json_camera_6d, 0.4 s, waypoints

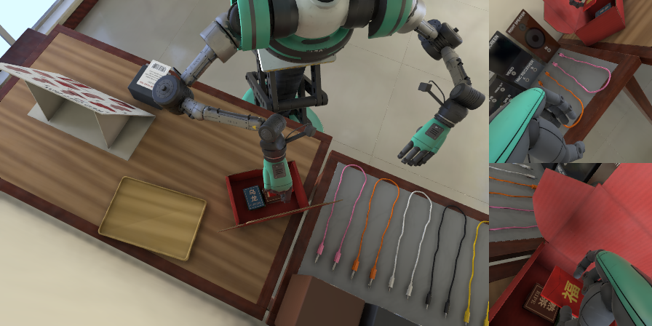R 104 69 893, -3 33 94, 24 92 -31, 29, tips 16 17 107, 16 78 108, 7 45 63, -11 43 56, -22 42 51. L 521 -36 949, -3 45 89, 68 -65 34, 35, tips 15 -22 124, 21 -72 125, 4 -72 125, -12 -72 121, -27 -74 109. Base. Camera 975, 3 -33 -94
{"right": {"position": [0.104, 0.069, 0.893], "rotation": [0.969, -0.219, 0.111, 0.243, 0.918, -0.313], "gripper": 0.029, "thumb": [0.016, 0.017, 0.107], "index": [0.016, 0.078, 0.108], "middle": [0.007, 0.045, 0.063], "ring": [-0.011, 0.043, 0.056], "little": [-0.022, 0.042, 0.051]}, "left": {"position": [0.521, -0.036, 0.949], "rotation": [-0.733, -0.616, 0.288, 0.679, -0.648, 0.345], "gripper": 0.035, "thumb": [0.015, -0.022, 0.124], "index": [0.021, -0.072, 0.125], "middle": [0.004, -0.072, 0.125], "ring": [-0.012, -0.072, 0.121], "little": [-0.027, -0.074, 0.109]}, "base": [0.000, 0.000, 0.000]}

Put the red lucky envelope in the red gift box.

{"right": {"position": [0.104, 0.076, 0.911], "rotation": [0.970, -0.219, 0.108, 0.243, 0.918, -0.313], "gripper": 0.014, "thumb": [0.015, 0.024, 0.105], "index": [0.017, 0.070, 0.106], "middle": [0.006, 0.045, 0.063], "ring": [-0.011, 0.043, 0.055], "little": [-0.022, 0.042, 0.051]}, "left": {"position": [0.521, -0.036, 0.949], "rotation": [-0.733, -0.616, 0.288, 0.679, -0.648, 0.345], "gripper": 0.035, "thumb": [0.016, -0.022, 0.125], "index": [0.022, -0.072, 0.126], "middle": [0.004, -0.071, 0.125], "ring": [-0.012, -0.072, 0.122], "little": [-0.027, -0.074, 0.109]}, "base": [0.000, 0.000, 0.000]}
